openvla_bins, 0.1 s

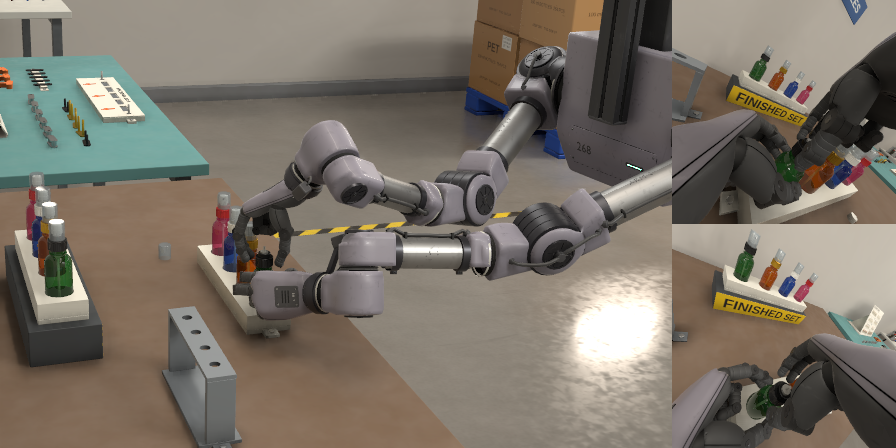R -120 53 1757, -4 94 34, -92 -17 35, 42, tips 15 18 124, 23 75 125, 5 76 126, -11 40 66, -27 38 60. L -120 94 1767, -27 -1 96, 96 -5 27, 38, tips 15 -19 125, 23 -72 126, 5 -73 126, -11 -40 66, -27 -38 59. Base. Camera 787, 5 -94 -35

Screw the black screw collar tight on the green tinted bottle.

128 128 128 130 92 115 112 128 128 128 128 128 128 128 128 128 128 128 128 128 128 128 128 128 128 128 128 128 60 129 120 126 128 131 127 128 130 127 128 128 127 128 128 128 128 128 128
